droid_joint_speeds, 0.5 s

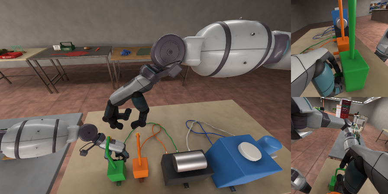R joints 112 47 -91 135 123 -52 2, 318 25 1255, -38 4 -93, 9 100 0, 10, tips 24 37 134, 26 80 135, 9 55 93. L joints 84 58 -114 121 108 -37 -34, 346 114 882, -40 -6 -92, -14 99 0, 2, tips 21 -41 132, 28 -71 135, 9 -56 78. Torso joints 559. Base. Camera 125 -10 1548, 75 -9 -65, -11 -99 0

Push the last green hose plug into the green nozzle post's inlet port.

[0.00, 0.00, 0.00, 0.00, 0.00, 0.00, 0.00, 0.92, 0.000, 0.000, 0.000, 0.000, 0.000, 0.000, 0.000, 0.000, 0.000, 0.01, 0.01, 0.00, 0.02, -0.01, 0.00, 0.02, 0.89, 0.002, 0.016, 0.002, -0.003, -0.021, 0.000, 0.000, 0.002, 0.011, 0.000, 0.000, 0.000, 0.000]
